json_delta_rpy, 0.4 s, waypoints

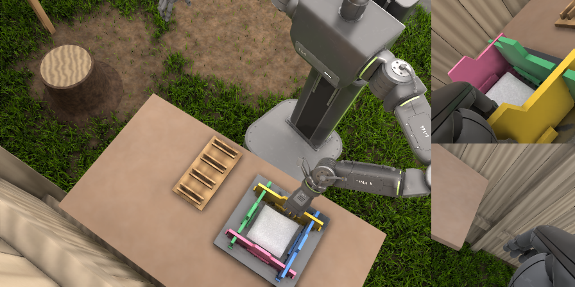R 354 -445 289, 0 0 -100, 100 0 0, 81, tips 13 -10 103, 18 89 104, 3 90 105, -11 90 102, -24 88 86. L 461 273 77, 0 -4 -100, -99 -13 1, 4, tips 13 -28 105, 18 -46 105, 4 -44 105, -11 -43 102, -22 -42 91. Base. Camera 826 333 1249, -25 -30 -92, -77 63 0

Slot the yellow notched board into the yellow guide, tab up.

{"right": {"position": {"x": -0.2, "y": 0.2, "z": 0.1}, "rotation": {"roll": 0.0, "pitch": -0.1, "yaw": 0.0}}, "left": {"position": {"x": -0.3, "y": -0.1, "z": 1.5}, "rotation": {"roll": 0.1, "pitch": 0.2, "yaw": 0.3}, "grip": 0.16, "thumb": {"thumb_x": 0.4, "thumb_y": 4.7, "thumb_z": 0.2}, "index": {"index_x": 0.1, "index_y": -4.9, "index_z": 0.4}, "middle": {"middle_x": -0.1, "middle_y": -5.0, "middle_z": 0.6}, "ring": {"ring_x": 0.0, "ring_y": -3.4, "ring_z": -0.4}, "little": {"little_x": 0.0, "little_y": -3.2, "little_z": 0.0}}, "base": {"forward": 0.0, "left": 0.1, "turn_left": 0.0}}
